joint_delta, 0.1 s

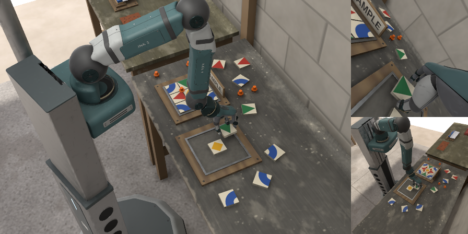R joints 29 65 121 -45 -17, 445 -210 56, -4 -18 -98, 96 -27 1, 34, tips 15 13 124, 15 79 126, 6 45 63. Torso joints 846. Base. Camera -341 -928 1340, 40 53 -75, 74 -67 -7

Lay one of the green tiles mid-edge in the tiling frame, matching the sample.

R495497573441538485t501511499i501489499m500500500
